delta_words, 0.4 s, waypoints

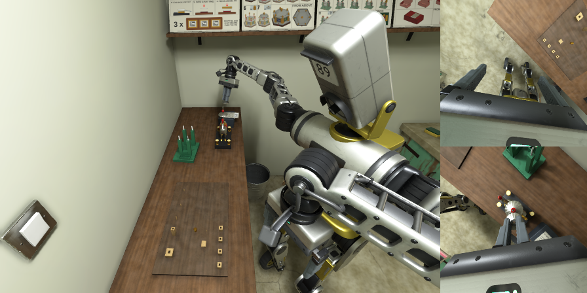R 18 521 1150, -22 94 -26, -76 0 65, 12. L 129 430 221, 0 100 0, -47 0 88, 110. Base. Camera 809, -2 61 80, 100 3 0

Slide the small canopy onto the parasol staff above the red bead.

R left 13 down 7 near 17 tipaway 0 close 4 L right 0 B500500500
